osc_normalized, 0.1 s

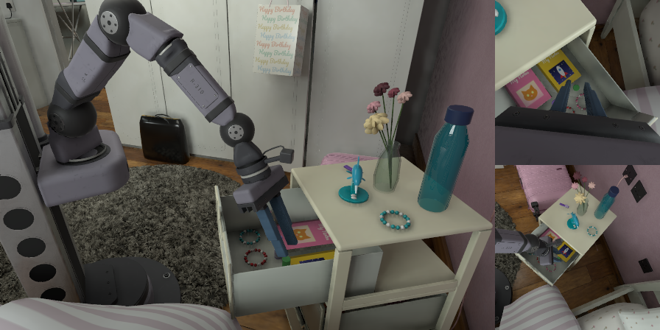R 426 -417 487, 22 -39 -89, -87 -49 0, 33. Camera 125 -874 983, 37 80 -48, 90 -43 -2

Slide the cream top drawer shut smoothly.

[-0.055, 0.050, 0.111, 0.008, 0.005, -0.013, 0.56]
